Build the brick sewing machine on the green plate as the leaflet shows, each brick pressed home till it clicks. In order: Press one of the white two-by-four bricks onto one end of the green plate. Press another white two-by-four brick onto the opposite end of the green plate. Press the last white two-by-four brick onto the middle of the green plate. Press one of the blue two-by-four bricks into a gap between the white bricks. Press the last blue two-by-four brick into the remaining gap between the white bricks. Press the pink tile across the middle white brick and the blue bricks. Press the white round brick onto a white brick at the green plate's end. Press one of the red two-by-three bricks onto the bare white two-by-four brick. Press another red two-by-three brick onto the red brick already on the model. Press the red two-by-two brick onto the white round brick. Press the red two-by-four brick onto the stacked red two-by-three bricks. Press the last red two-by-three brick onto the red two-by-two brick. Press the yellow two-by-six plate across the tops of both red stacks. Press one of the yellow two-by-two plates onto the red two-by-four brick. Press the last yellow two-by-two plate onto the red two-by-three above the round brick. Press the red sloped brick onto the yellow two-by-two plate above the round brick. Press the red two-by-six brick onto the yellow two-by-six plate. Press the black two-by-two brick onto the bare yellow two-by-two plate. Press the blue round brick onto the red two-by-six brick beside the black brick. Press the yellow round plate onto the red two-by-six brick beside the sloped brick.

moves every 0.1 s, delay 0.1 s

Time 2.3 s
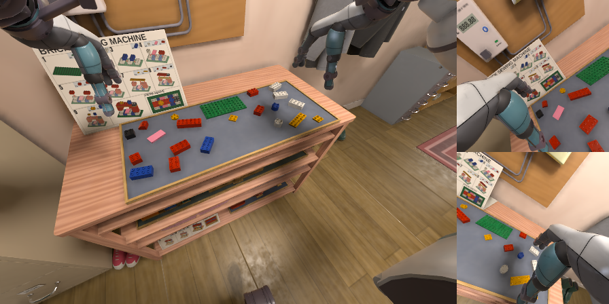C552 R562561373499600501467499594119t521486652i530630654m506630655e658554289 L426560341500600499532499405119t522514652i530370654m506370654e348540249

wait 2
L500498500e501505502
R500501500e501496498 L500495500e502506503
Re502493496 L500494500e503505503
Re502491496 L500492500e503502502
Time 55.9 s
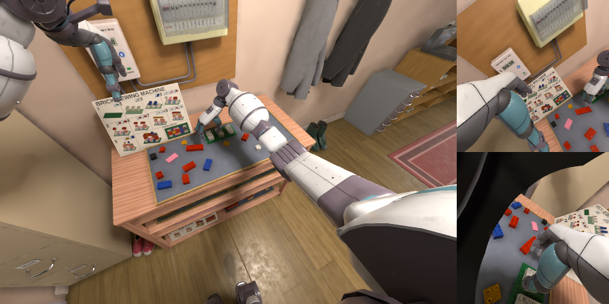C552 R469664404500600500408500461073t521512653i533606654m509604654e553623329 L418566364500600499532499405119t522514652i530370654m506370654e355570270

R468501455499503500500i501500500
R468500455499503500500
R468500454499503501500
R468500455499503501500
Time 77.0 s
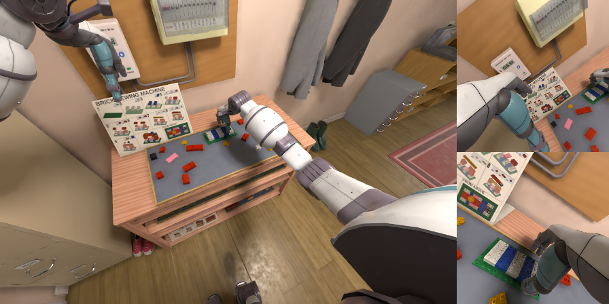C552 R494668431499600497457502590072t521511653i533605654m509602654e577629320 L418567364500600499532499405119t522514652i530370654m506370654e355570270

Rt500481500i493516501m498455462
Rt500481499i492519498m500460452
Rt500485498i492513497m501477456
hold
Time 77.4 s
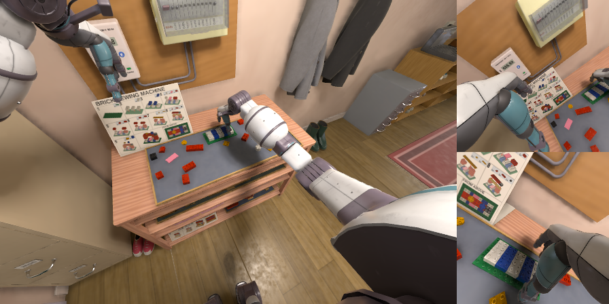C552 R494668431499600497457502590083t521488652i523629653m508555599e577629320 L418567364500600499532499405119t522514652i530370654m506370654e355570270

Rm501499490
Rm500500497
hold
R499500500t500502501i500498501m500500499
R498495499t500505501i500495501
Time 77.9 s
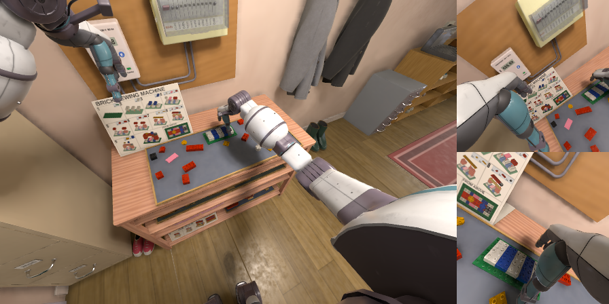C552 R494668431499600497457502590083t521487652i521626654m508554593e576629320 L418567364500600499532499405119t522514652i530370654m506370654e355570270

R495491497t500508501i500492501
R488490491500498500500t500510501i500491500
R480492486500497500500t500511501i500490500
R475495483500496500500i500490500
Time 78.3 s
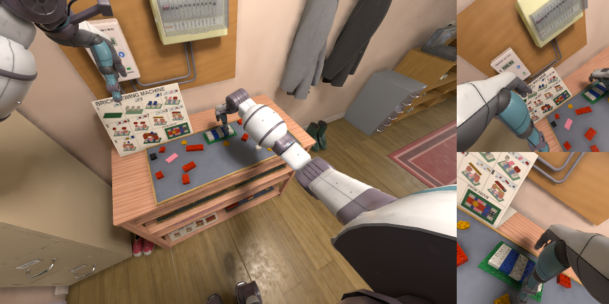C552 R488664427499600498454502589063t521500655i521614654m509554593e575629320 L418567364500600499532499405119t522514652i530370654m506370654e355570270

R473498481500495500500t500504499i500490500
R472501480500495500500t500502498i500489496
R472502480500495500500t500505499i501489490
R472502481500495500500t500509499i502490485
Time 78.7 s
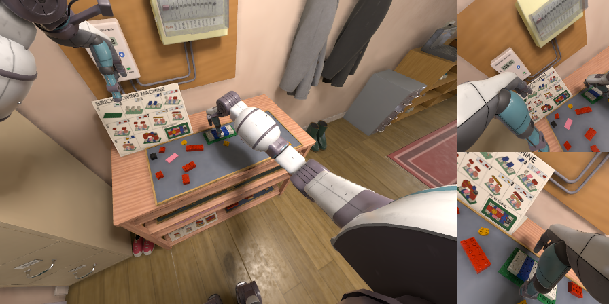C552 R477664419499600498448501586053t521504653i522600650m509554593e571631319 L418567364500600499532499405119t522514652i530370654m506370654e355570270

R472503481500495500500t500509498i502492485
R472503481500495500500t501510492i502497492
R472503481501495500500t502511485i501496496
R472503481501495500500t502510483
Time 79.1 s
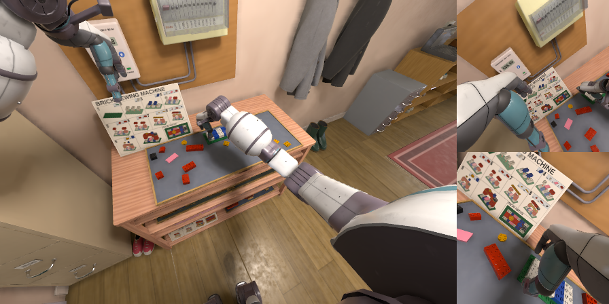C552 R465665412499600499442501582035t523518646i525592636m509554593e566634317 L418567364500600499532499405119t522514652i530370654m506370654e355570270

R472504480500495500500t501507490i500501500
R473503481500495500500t500504500i501494498m500500499
R472503481500495500500t500499500i500499500m499500500
R472503481500495500500t500501497m500500501
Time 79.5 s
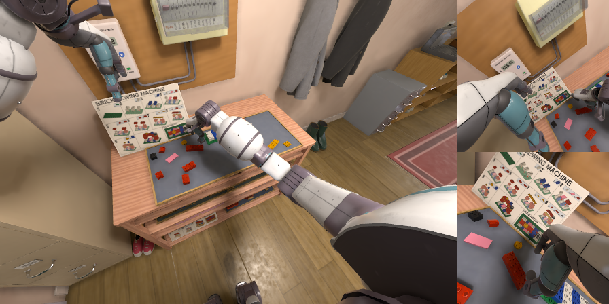C552 R452667402500600499436501576027t524524637i525588635m508554593e559636316 L418567364500600499532499405119t522514652i530370654m506370654e355570270

R472503481500495500500t500504497i500497499m500500499
R472502481500495501500t501511497i502490496m501499496e488501499
R473503481500495501500t501500499i500502500m501500500
R473503481500495500500t500498499m500500502
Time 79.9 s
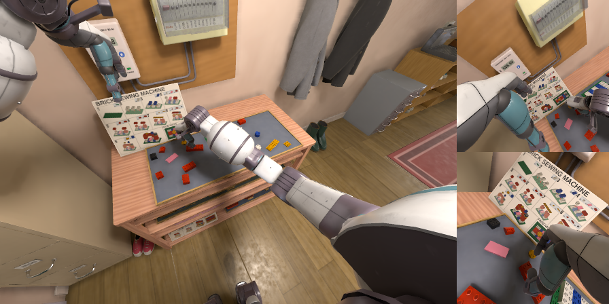C552 R441668395500600499431500572017t524531633i526583633m509554591e554636315 L418567364500600499532499405119t522514652i530370654m506370654e355570270

R472505480500495500500t500495500
R472506481500495500500
R473508481500495500500
R477510484500496500500
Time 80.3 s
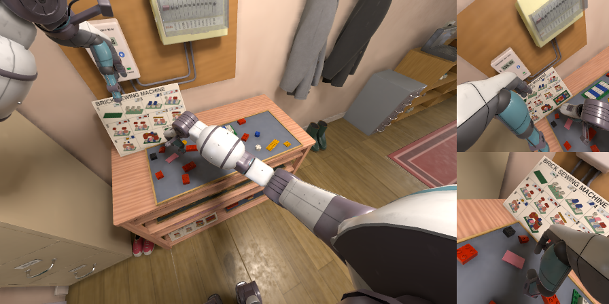C552 R429671387500600499426501567025t524526633i525590635m509554593e546637314 L418567364500600499532499405119t522514652i530370654m506370654e355570270

R481512486500496501500
R488514491
R494513496
R498507499
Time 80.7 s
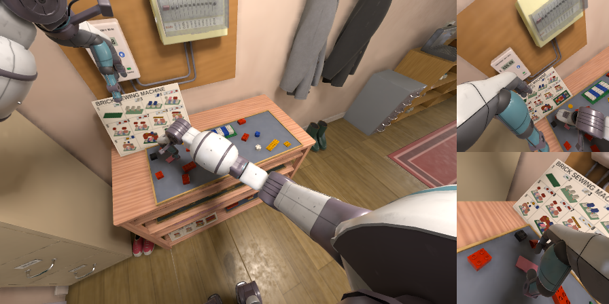C552 R423677383500600499423500564025t524526633i525590635m509554593e543639312 L418567364500600499532499405119t522514652i530370654m506370654e355570270

hold
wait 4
R501499501
hold
hold
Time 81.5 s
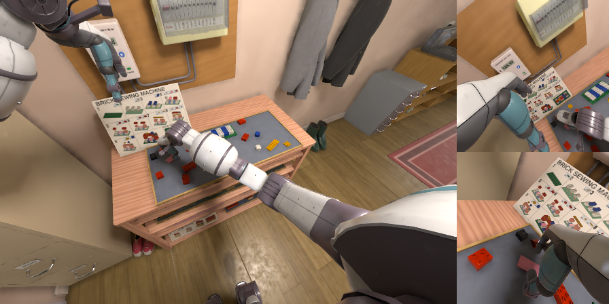C552 R424677383499600499423500564025t524526633i525590635m509554593e543639312 L418567364500600499532499405119t522514652i530370654m506370654e355570270

hold
R500506501
R500512502
R500516501
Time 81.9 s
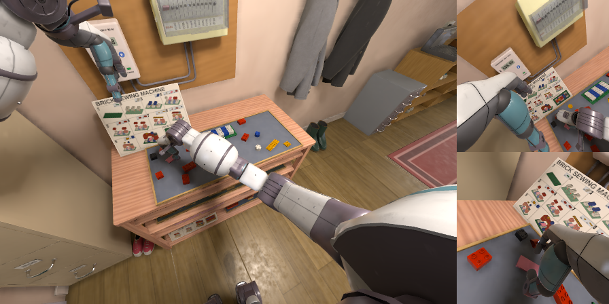C551 R424679384499600499423500564025t524526633i525590635m509554593e543639311 L418567364500600499532499405119t522514652i530370654m506370654e355570270

R500515500
R500513500
R500510500
R500505500
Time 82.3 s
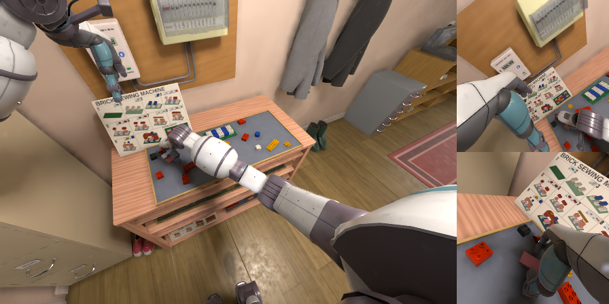C552 R424684384499600499423500564025t524526633i525590635m509554593e542640310 L418567364500600499532499405119t522514652i530370654m506370654e355570270

hold
hold
Rt500504500i500497501
Rt500505500i500496501
hold
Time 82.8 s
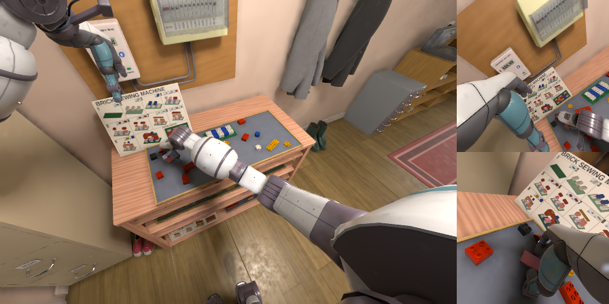C552 R424684384499600499423500564022t524529633i525589635m509554593e542640310 L418567364500600499532499405119t522514652i530370654m506370654e355570270

R501502499500500499500t500503500i501495500
Ri501495500
Ri501495500
Rt499502500i500495500
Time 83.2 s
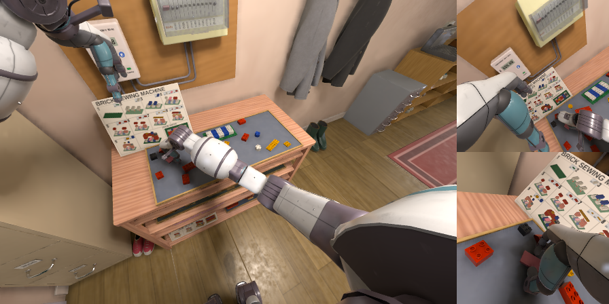C551 R424684384499600500423500564017t524532633i526585635m509554593e542640310 L418567364500600499532499405119t522514652i530370654m506370654e355570270

R500502500i500495500
Rt500503500
Rt500498500i500495501
Rt500500499i500499500m500500499
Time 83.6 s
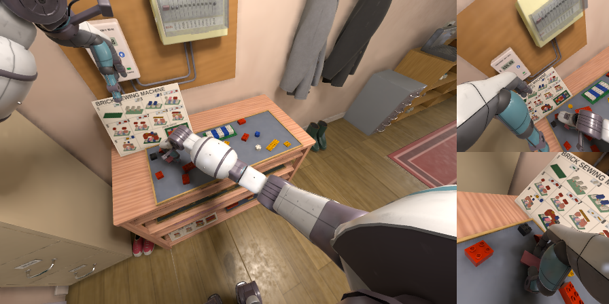C551 R423684384499600500423500564014t524533634i526581636m509554593e542640310 L418567364500600499532499405119t522514652i530370654m506370654e355570270

Rt500502499i500498499m500500497
R501502499m500500496
R501499499t501504499i501497499m500500496
R501496500m500500496
R500493500m500500497
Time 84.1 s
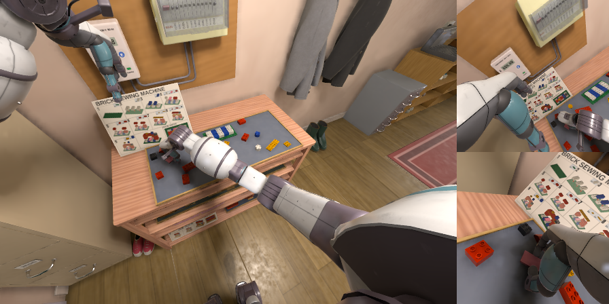C552 R424684383500600499423500564013t524534633i526581635m509554589e542640310 L418567364500600499532499405119t522514652i530370654m506370654e355570270

R502488502500499500500i500496499m500500497
R506482504500498500500t500504499i500495499m500500497
R513479510500494500500t500505498m500501497
R522482517500488500500t500506498i501494498m500501497
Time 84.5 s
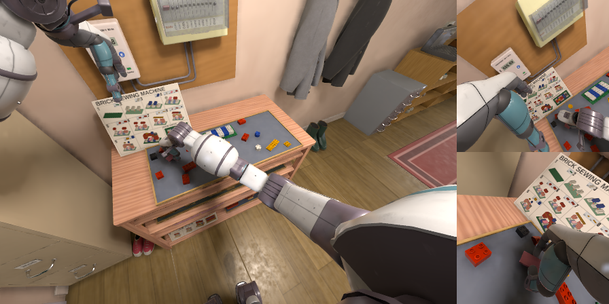C552 R426678385500600500422500562013t524534633i526580635m509554585e545638313 L418567364500600499532499405119t522514652i530370654m506370654e355570270

R530487523500484500500
R533491525499482500500t500507498i501492497m500500497
R533493525499481500500
R532494525499482500500
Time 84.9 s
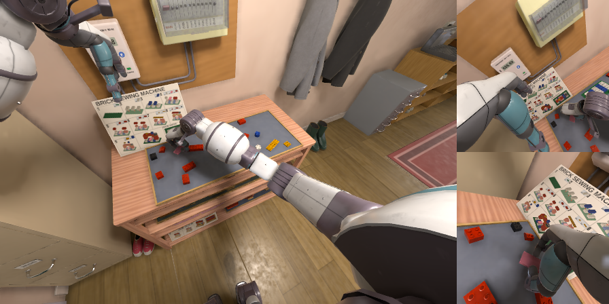C552 R438673394500600500409500542013t524534634i526580635m509555581e555631322 L418567364500600499532499405119t522514652i530370654m506370654e355570270

R532496524499482500500t501508497m500501498
R532496524499482500500
R533496525500482500500
R533495525500482500500
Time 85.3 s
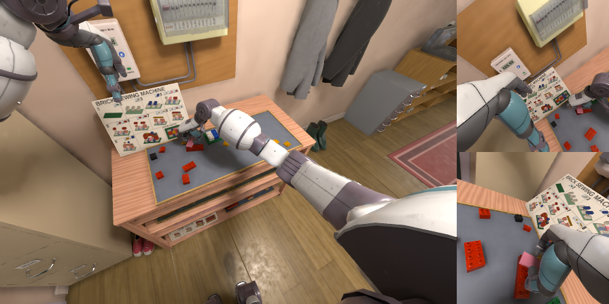C552 R453670405500600500401500513014t524534634i526580636m509556579e561623329 L418567364500600499532499405119t522514652i530370654m506370654e355570270

R532496525499482500500
R531495524499482499500
R532496524500482499500
R532497525500482499500
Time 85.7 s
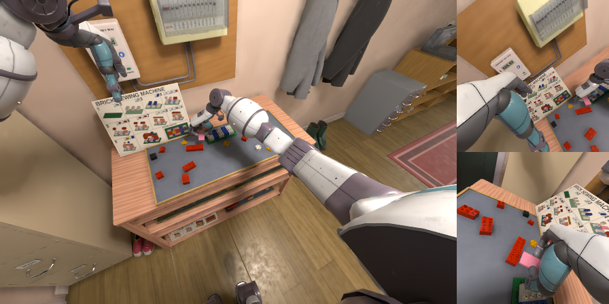C552 R467668416500600500401500486014t524534634i526580636m509556579e560615335 L418567364500600499532499405119t522514652i530370654m506370654e355570270

R532500525500482499500
R532502524500482499500
R527507520500485499500
R518513514500490499500
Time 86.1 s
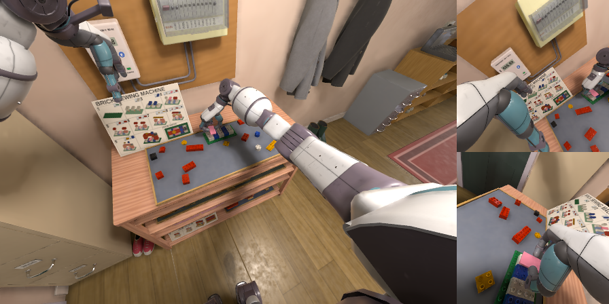C552 R479669424500600499407499463014t524534634i526580636m509556579e554604342 L418567364500600499532499405119t522514652i530370654m506370654e355570270

R509514507500495498500
R503508502
hold
hold
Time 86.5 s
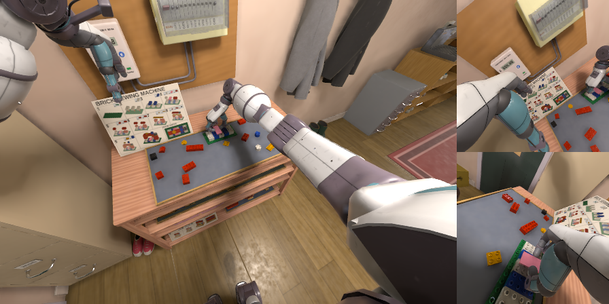C552 R483673427501600499410500457014t524534634i526580636m509556579e550602344 L418567364500600499532499405119t522514652i530370654m506370654e356570270

hold
R499505500496502498500
R498508499493503497500
R497507499495502498500
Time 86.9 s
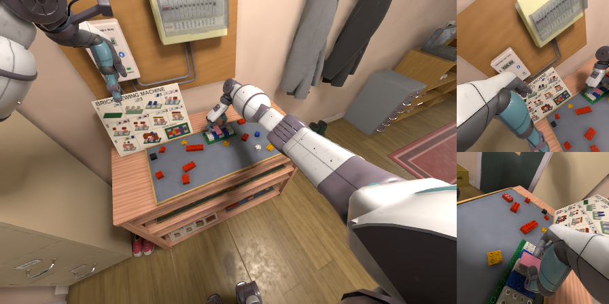C552 R482674426503600494409500459014t524534634i526580636m509556579e545599345 L418567364500600499532499405119t522514652i530370654m506370654e355570270

R499505500
R500503500
R501501500
R500502500
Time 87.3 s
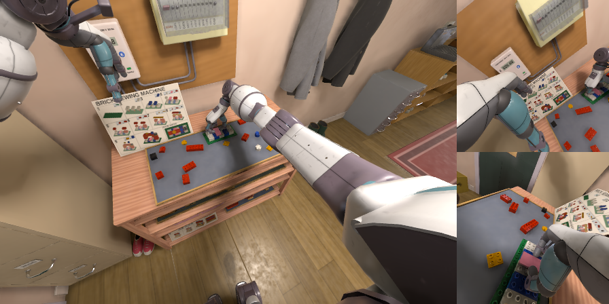C551 R482676426504600493408500460014t524534634i526580636m509556579e543598345 L418567364500600499532499405119t522514652i530370654m506370654e355570270

hold
hold
R500502500
hold
R500502500
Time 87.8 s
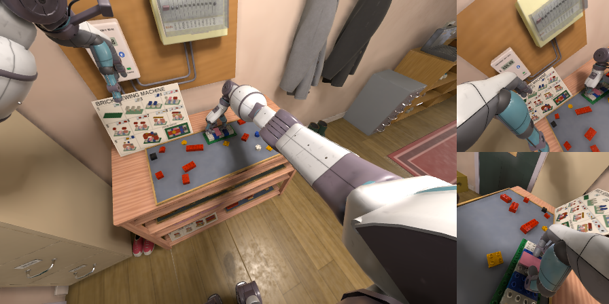C551 R482676426504600493408500460014t524534634i526580636m509556579e543598345 L418567364500600499532499405119t522514652i530370654m506370654e355570270

hold
R500502500
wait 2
R500501500t500504499i501496499
R500500500t500500501i500499500
Rt500499500i500501500
R500499500
R502496500504500502500t500498500i500502500
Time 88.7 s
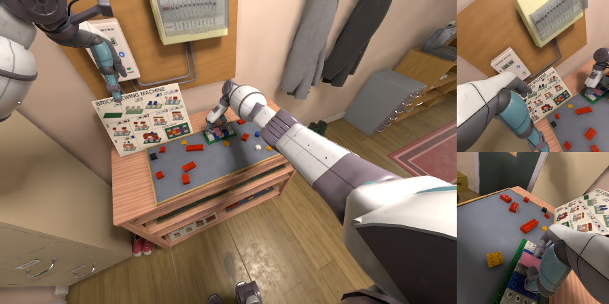C552 R482676426504600493408500460015t524533634i526581636m509556579e543598345 L418567364500600499532499405119t522514652i530370654m506370654e355570270

R503492501507500504500t500498500i499504500m500499502
R504494500505500503500t500497500i499504500m500499506
Rt500499500m500498509
Rt500500499m500499509
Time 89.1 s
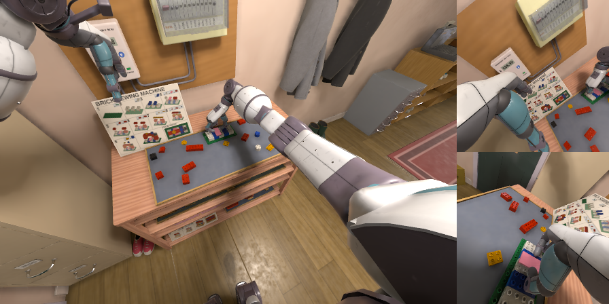C551 R483673427500600499408500460018t524531634i525585636m509554586e551603343 L418567364500600499532499405119t522514652i530370654m506370654e355570270

Rt500503499i500497499m500500508
Rt500506500i501494500
Rt500505500
Ri501495500m500500501
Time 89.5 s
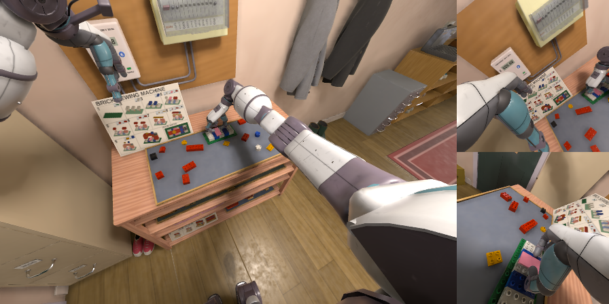C552 R483674427500600499408500460011t524535633i526580636m509554592e551603343 L418567364500600499532499405119t522514652i530370654m506370654e355570270

Ri500496500
Rt500501500
Rt500502500
Rt500503500
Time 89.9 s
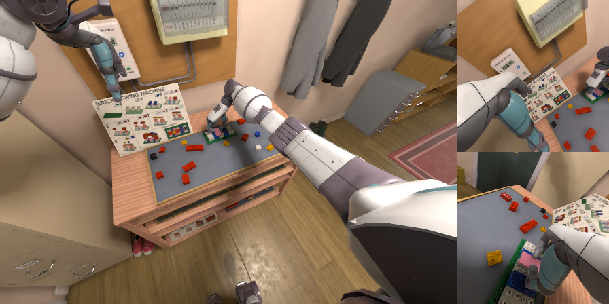C552 R483674427500600499408500460008t524537633i526576636m509554593e551603343 L418567364500600499532499405119t522514652i530370654m506370654e355570270

Rt500500499i500499499
Rt500502499i500497499m500500499
Rt500502500i500498500m500500501
R500502500t500501500i500499500m500500501
R500503500t500503499i500498499m500500499
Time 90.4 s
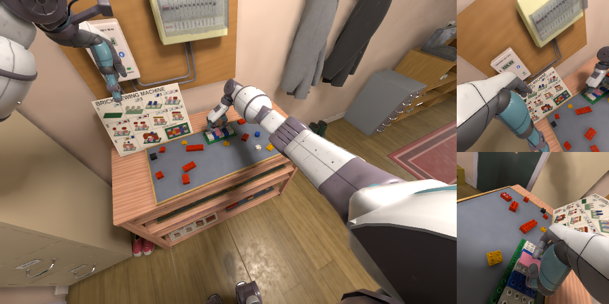C552 R483674427500600499408500460004t524540633i527574635m509554593e551603343 L418567364500600499532499405119t522514652i530370654m506370654e355570270

R500504500t500502500i500499500m500500499
R500505500t500501500i500499500
R500510500t500503499i500497499m500500498
R501515500t500499501i500501501m500500501
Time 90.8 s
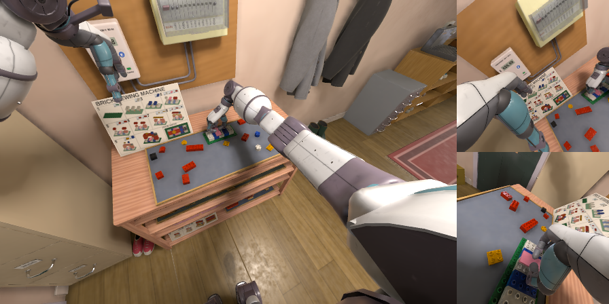C552 R483675427500600499408500460001t524542633i527573634m509554592e550603343 L418567364500600499532499405119t522514652i530370654m506370654e355570270

R501520500t500501500i500499501m499500500
R501524499t500504500i500497500m500500497
R502522499t501506499i501496500
R503522500500500499500i500497501m501500496
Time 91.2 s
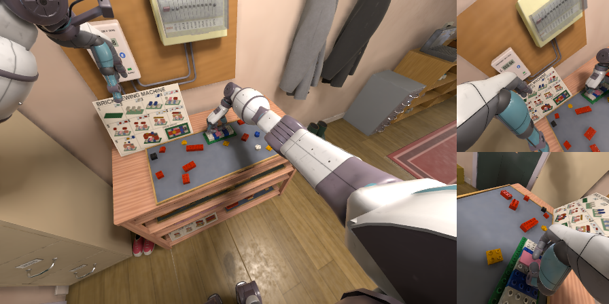C551 R482677429499600499408499460000t524544630i528570631m508554590e547603345 L418567365500600499532499405119t522514652i530370654m506370654e355570271

R504521500m500500496
Rt500500502m500500496
R505518500i499501504
R505509500t500497503i499504504m500500501
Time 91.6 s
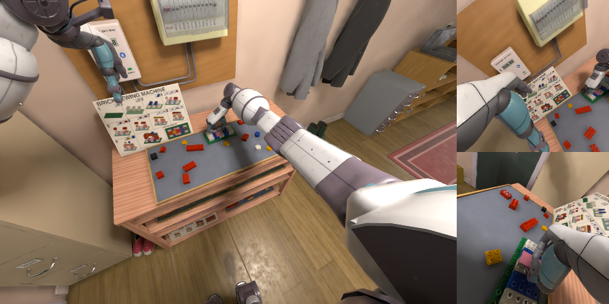C551 R482677428499600499408499460000t525548628i528567629m509554585e547603345 L418567365500600499532499405119t522514652i530370654m506370654e355570271

R505498500t500492504i498509505m500500503
R504491501t500489504i498512505e515501500
R502484500t500489503i498511504m500500503e513497501
R500478499t500494502m500500506
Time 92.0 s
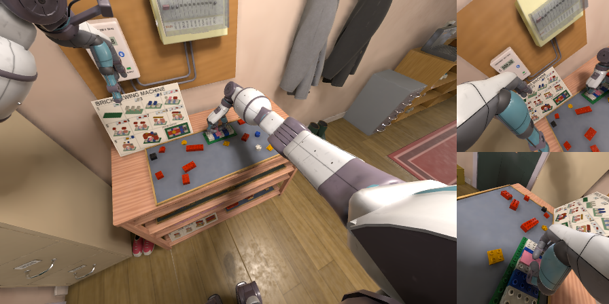C552 R483675426500600499408500460005t524540632i527577634m509554587e553603342 L418567364500600499532499405119t522514652i530370654m506370654e355569269

R499477499t500498501
R499488499
hold
R501502501
